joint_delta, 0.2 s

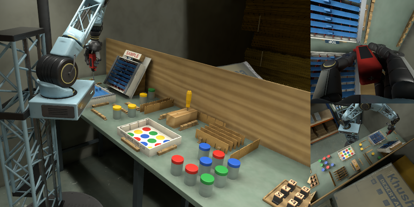R joints -64 41 38 90 -25 49 -29, 50 763 221, -9 13 -99, -72 68 16, 36, tips 0 -26 174, 30 25 179, 0 33 179, -30 -2 173. Torso joints 564. Base. Camera 480 -1136 672, 2 93 -37, 100 0 6

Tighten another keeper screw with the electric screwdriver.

R500500500501500499500485t500520493i500487496m500480495r500501501 B500500500
